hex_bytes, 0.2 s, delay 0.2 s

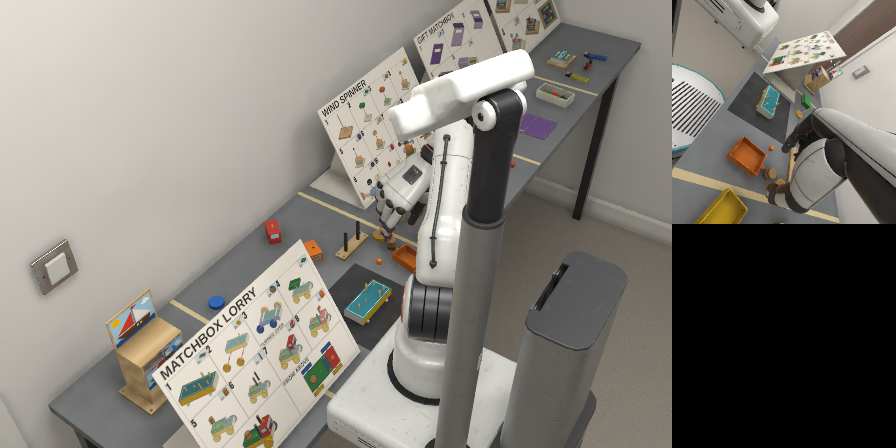R 131 1195 1349, -14 98 16, -75 0 -67, 40, tips 21 24 177, 22 108 178, 9 62 105, -14 58 94, -30 56 85. Base. Camera 1279, -2 66 75, 100 2 0

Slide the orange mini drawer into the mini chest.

84281982F800800800B44800800800800800800800800800800800800800800800800800800
